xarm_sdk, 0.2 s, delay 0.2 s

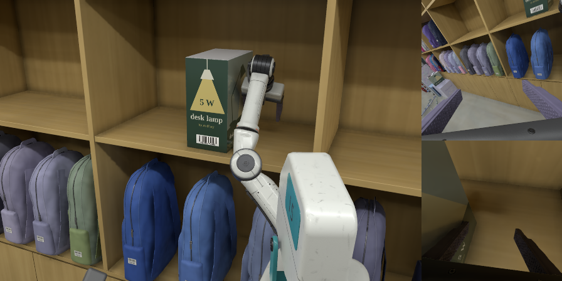R 335 -649 1342, 15 -64 -75, -99 -8 -13, 97. L 388 260 1273, 64 -69 -34, -77 -58 -26, 128. Camera -30 658 1736, 37 -86 -34, -92 -40 0
right.set_servo_cartesian([334.7, -649.3, 1341.7, -170.5, -40.2, -91.5])
right.set_gripper_position(642)
left.set_servo_cartesian([387.6, 260.1, 1273.0, -142.4, -64.5, -87.6])
left.set_gripper_position(850)

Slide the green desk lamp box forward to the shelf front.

right.set_servo_cartesian([373.1, -619.5, 1341.7, -170.6, -40.3, -90.4])
right.set_gripper_position(644)
left.set_servo_cartesian([387.8, 260.5, 1272.8, -142.4, -64.5, -87.6])
